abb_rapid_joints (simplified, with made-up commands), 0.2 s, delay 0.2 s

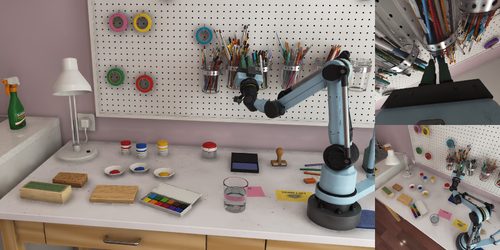R joints -5 10 128 -138 52 134, 482 -73 1227, 66 -47 58, 50 86 14, 14. Camera -556 1013 1455, 75 -58 -31, -61 -79 0
MoveAbsJ [-4.8,10.4,128.0,-137.9,52.0,134.1], v10, fine, tool0;
g_MoveTo 13.5;

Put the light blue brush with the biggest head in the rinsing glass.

MoveAbsJ [-3.7,11.0,125.7,-138.6,51.2,135.2], v50, fine, tool0;
